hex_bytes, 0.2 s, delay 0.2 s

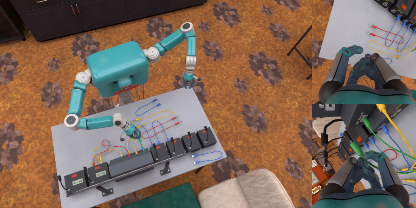R -105 1460 504, 60 74 -29, -15 46 87, 0, tips 0 18 96, 7 0 122, 0 -16 68, -8 0 122. L 258 1366 863, 1 91 -42, 0 -42 -91, 0, tips 0 -18 95, 12 0 123, 0 16 67, -12 0 123. Base. Camera 1659, 1 88 47, 100 -1 0

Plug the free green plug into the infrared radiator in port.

81177688F80F812810FFF800800800800800800800800800800800800800800800800800800FFF800800800800800800800800800800800800800800800
